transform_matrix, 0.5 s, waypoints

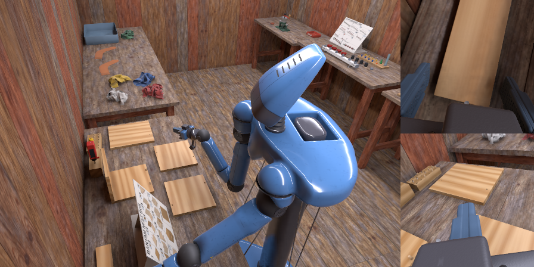R 406 -557 245, 67 -69 -27, -72 -70 0, 0. L 731 256 23, 20 -54 -82, -95 -31 -3, 94. Base. Camera 430 905 1300, -10 -80 -60, -99 11 2
right matrix: 0.188 -0.717 0.672 0.406 -0.196 -0.698 -0.689 -0.557 0.962 -0.002 -0.272 0.245; gripper: 0.000
left matrix: 0.238 -0.951 0.197 0.731 -0.784 -0.308 -0.540 0.256 0.574 -0.026 -0.818 0.023; gripper: 0.094
base: 0.000 0.000 0.000

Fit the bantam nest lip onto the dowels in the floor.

left matrix: 0.239 -0.951 0.197 0.731 -0.784 -0.309 -0.538 0.256 0.573 -0.026 -0.819 0.023; gripper: 0.045
